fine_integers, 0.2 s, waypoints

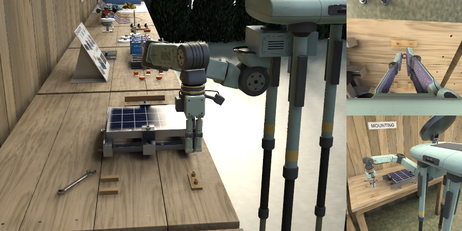R 490 425 115, 0 0 -100, -3 100 0, 11. Base. Camera 653 1662 599, -8 -95 -31, -100 9 -1
48951,42469,11539,545,-31408,-50,1070,0,0,0

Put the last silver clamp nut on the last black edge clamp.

50084,37686,12939,271,-31411,-50,0,0,-9,-1
